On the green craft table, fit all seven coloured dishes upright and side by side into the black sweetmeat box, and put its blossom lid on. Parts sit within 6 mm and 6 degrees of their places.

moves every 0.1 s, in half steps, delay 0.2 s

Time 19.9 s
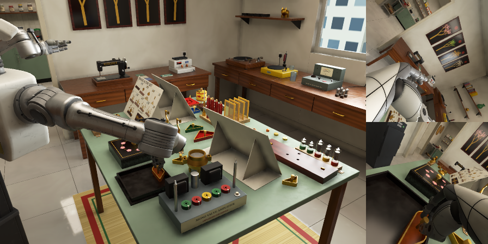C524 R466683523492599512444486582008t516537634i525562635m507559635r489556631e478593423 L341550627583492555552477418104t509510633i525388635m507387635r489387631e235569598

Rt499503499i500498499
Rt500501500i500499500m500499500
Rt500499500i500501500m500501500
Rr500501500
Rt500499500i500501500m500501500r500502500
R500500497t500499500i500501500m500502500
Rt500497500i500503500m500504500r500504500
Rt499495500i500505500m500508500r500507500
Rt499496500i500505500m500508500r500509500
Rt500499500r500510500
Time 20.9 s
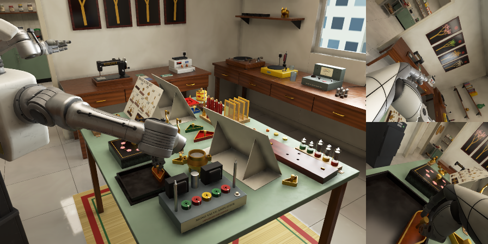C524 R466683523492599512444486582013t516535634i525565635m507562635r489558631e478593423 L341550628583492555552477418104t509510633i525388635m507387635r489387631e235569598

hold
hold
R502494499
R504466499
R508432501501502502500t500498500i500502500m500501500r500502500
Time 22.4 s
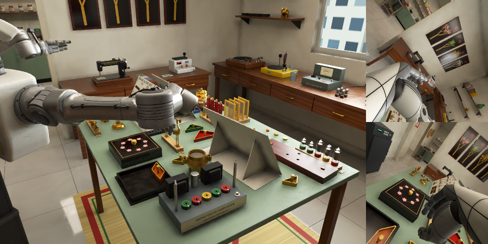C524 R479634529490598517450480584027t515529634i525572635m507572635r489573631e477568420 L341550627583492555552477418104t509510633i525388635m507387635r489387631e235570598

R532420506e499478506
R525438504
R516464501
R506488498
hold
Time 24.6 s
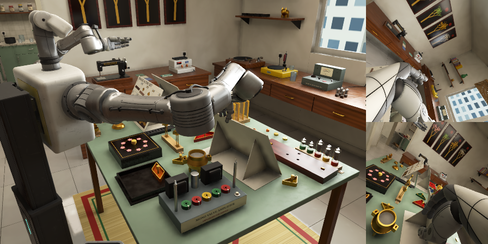C524 R544612504495597522477478595027t515529634i525572635m507572635r489573631e506564404 L430549636595492530528478407104t509510633i525388635m507387635r489387631e321570639

B548473457
B543475461
B538479467
B531483473
B524487479
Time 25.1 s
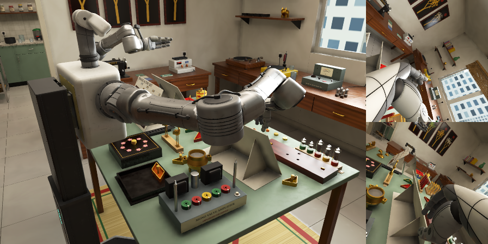C524 R575612482498598522493478597027t515529634i525572635m507572635r489573631e520563389 L484549632599492514512478403104t509510633i525388635m507387635r489387631e376570652

B516492486
B508496493
hold
hold
hold
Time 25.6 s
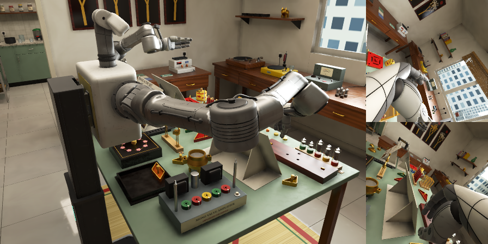C524 R587612472500598522499478598027t515529634i525572635m507572635r489573631e525563382 L507550627599492508506477403104t509510633i525388635m507387635r489387631e400570654

hold
hold
hold
hold
hold
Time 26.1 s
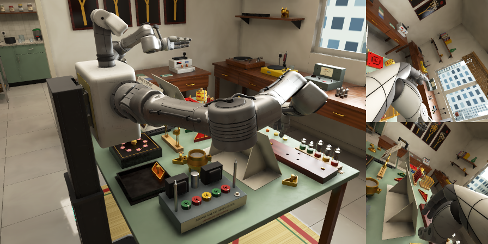C524 R586612472500598522499478598027t515529634i525572635m507572635r489573631e525563382 L506550628599492508506477403104t509510633i525388635m507387635r489387631e400570654

R520528513
R540554528501502502500
R555572537503504500500
R560578538504504499500
R559584539504504499500
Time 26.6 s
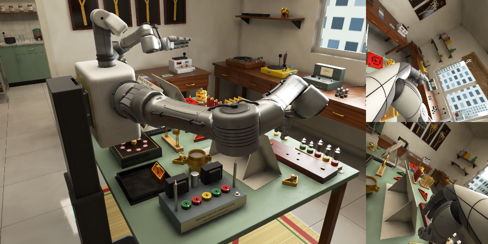C524 R589617475499598522500478598027t515529634i525572635m507572635r489573631e529569385 L505549628599492508506477403104t509510633i525388635m507387635r489387631e400570654

R557584540504506499500
R554586540505506496500e529554539
R553588538505506496500
R550590538504506499500
R547592537504508499500
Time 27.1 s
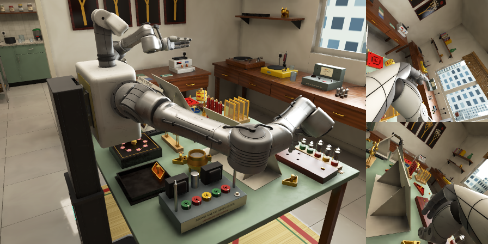C524 R604638486500597526504474597027t515529634i525572635m507572635r489573631e540588396 L506549628599492508506477403104t509510633i525388635m507387635r489387631e400570654

R545594537505506496500
R541594535505506496500
R537590533503506498500e510548547
R532586526e505540544
R523574518502504499500e503534535
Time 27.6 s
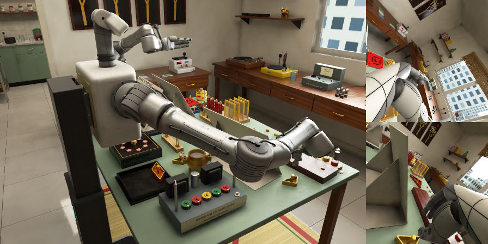C524 R615661496502595530508470595027t515529634i525572635m507572635r489573631e545606411 L506549628599492508506477403104t509510633i525388635m507387635r489387631e400570654

R516558511
R511534504
R506514501
hold
hold
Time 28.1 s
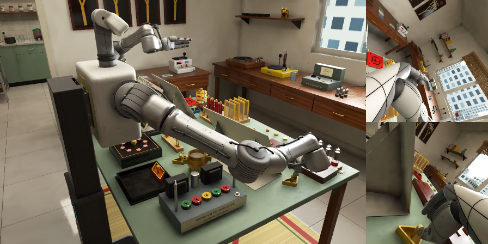C524 R620678500503595532511468594027t515529634i525572635m507572635r489573631e547615423 L506549628599492508506477403104t509510633i525388635m507387635r489387631e400570654

hold
hold
R506506501
R507508500
R507508500
hold
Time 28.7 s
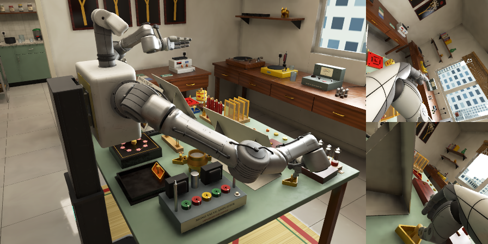C524 R620678500503595531511469594027t515529634i525572635m507572635r489573631e547615423 L505549628599492508506477403104t509510633i525388635m507387635r489387631e400570654

hold
R503518500
R502532499
R502536499
R503528498
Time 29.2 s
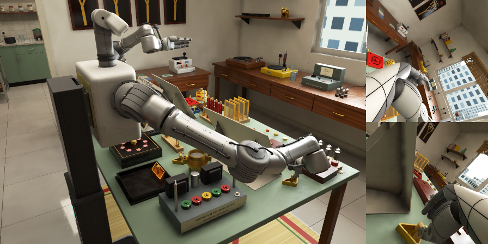C524 R620680500503595531511469594027t515529634i525572635m507572635r489573631e547615424 L505549628599492508506477403104t509510633i525388635m507387635r489387631e400570654

R503518498
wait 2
Rt500502500i500498500m500499500r500498500
Rt501505500i500495500m500495500r500495500
Ri500495500r500495500
Rt501504500i500495500m500495500r500495500
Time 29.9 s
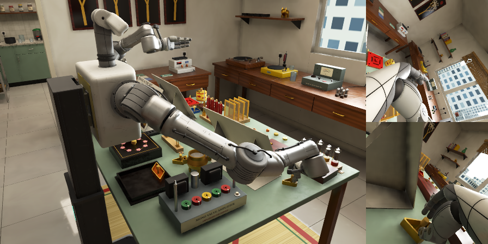C524 R620684500503595531511469594027t515529634i525572635m507572635r489573631e546618426 L506549628599492508506477403104t509510633i525388635m507387635r489387631e400570654

Rt501504500i500495500m500495500r500495500
Ri500495500m500495500r500495500
Rt501503500i500494500m500495500r500495500
Rt501504500i500494500m500495500r500495500
Rt500499500i500494500m499500500r500495500
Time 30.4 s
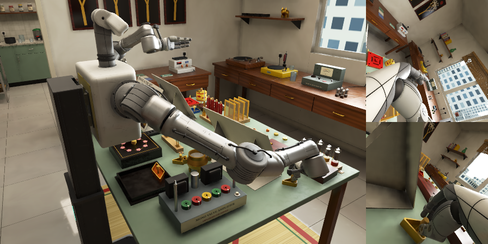C524 R620684500503595531511469594012t516536634i525564636m507564635r489564632e546618426 L506549628599492508506477403104t509510633i525388635m507387635r489387631e400570654

Rt500504499i499498499m499499499r500495500
Rt501508497i499497498m499498498
hold
R503504500t501508498i499496498m500497499
R503492500t500507498r500499500
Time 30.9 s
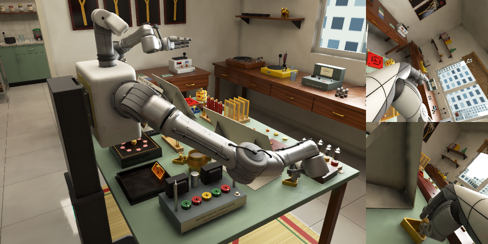C524 R620684500503595531511469594008t516537634i525560636m506562635r489557632e546618426 L506549628599492508506477403104t509510633i525388635m507387635r489387631e400570654

R504476499t500507498
R506448501500502500500t500507498
R507422500502506499500t500507498e500450446
R508404501502510499500t500507498
R508396501503514500500t500507498m500497499
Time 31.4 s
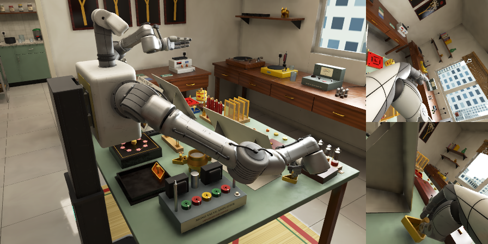C524 R620678500504595531511469594007t516538634i525560635m506562635r489556632e546615423 L506550628599492508506477403104t509510633i525388635m507387635r489387631e400570654

R509392508503518500500t500509498i499495499m500496499
R508394514503518500500t499507498i499496499m500497499e498426457
R502394523503518500500t499507498
R495398531503520500500t499509497i499495498m500496498
R489398536504520499500t500510497i499494498
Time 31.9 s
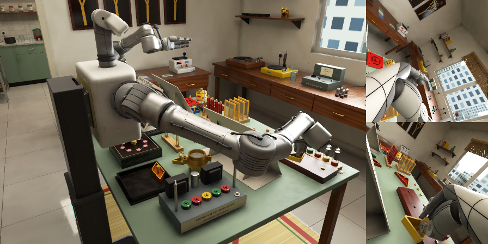C524 R622652501508595531522468592007t516538634i525560635m506562636r489556632e547598411 L506549628599492508506477403104t509510633i525388635m507387635r489387631e400570654

R487400537504520499500t499511497
R483400537504518499500t499510497
R480402537503518500500t499510497
R476406535503516500500t499510497
R469410533503514500500t499510497
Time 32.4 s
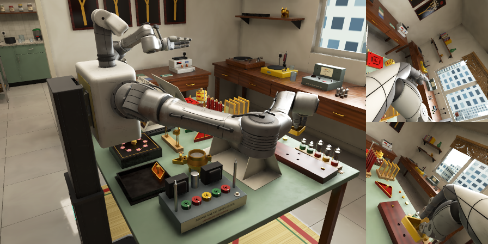C524 R618621511515594532539465585007t516538634i525560636m506562635r489556632e548582407 L506549628599492508506477403104t509510633i525388635m507387635r489387631e400570654

R469426525502510499500t499510497
R473444517502506499500t499510497e495472494
R486470511t499510497e495478494
Rt498510497
Rt498508497i499495498
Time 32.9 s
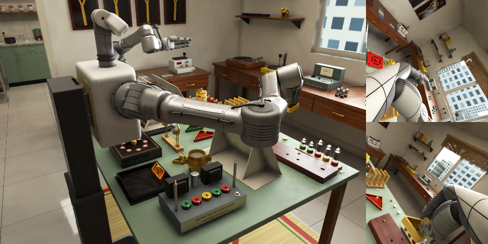C524 R611600518520593531548463580007t516538634i525560636m506562635r489556632e548575407 L505549628599492508506477403104t509510633i525388635m507387635r489387631e400570654

Rt498507498i500496498m501497499
Rt498507498
Rt498507498m500498499 B496503497
Rt498507498i499497499 B490509491
Rt498508498 B483515484
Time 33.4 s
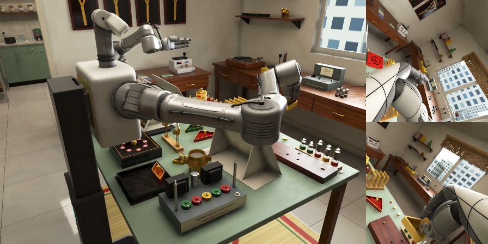C524 R609597519520593531548463580007t516537634i525560635m507562635r489556632e548574407 L506549628599492508506477403104t509510633i525388635m507387635r489387631e400570654

Rt498507498 B476521477
Rt498507498 B469527471
Rt497507498m500497499 L501504504 B464532466
Rt497507498 B459537462
Rt497507498 B455541458
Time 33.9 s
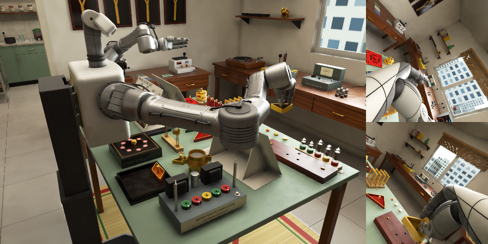C524 R598598509521593530553463576007t516538634i525560635m506562635r489556632e529574402 L501549624600492501499478403104t509510633i525388635m507387635r489387631e398570658

Rt497507498 B452544454
Rt497507498 B450547452
Rt497507498 B449548450
Rt497507498 B449549450
Rt497507498 B450548451
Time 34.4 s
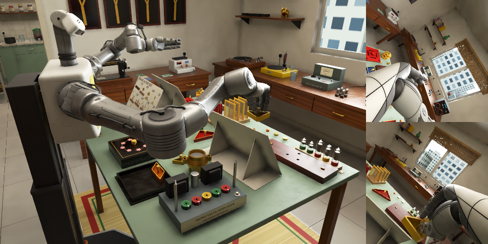C524 R566597489526593526565463567007t516538634i525560635m506562635r489556632e481574394 L489549618599492485484478404104t509510633i525388635m507387635r489387631e392570668

Rt497507498 B450547452
Rt497507498 B453544455
Rt497507498 B456541458
Rt497507498 B460536462
Rt497507498 B465532466
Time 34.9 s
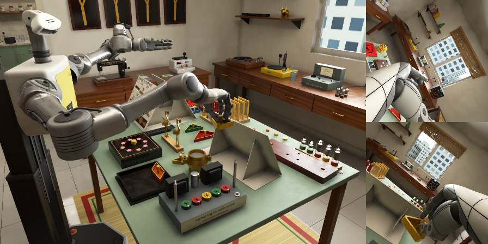C524 R530597474530593522575463555007t516538634i525560635m506562635r489556632e427574395 L476550614595492469468477408104t509510633i525388635m507387635r489387631e389571680

Rt497507498 B471526472
Rt497507498 B477521478
Rt497507498 B483515484
Rt497507498 B490509491
Rt497507498
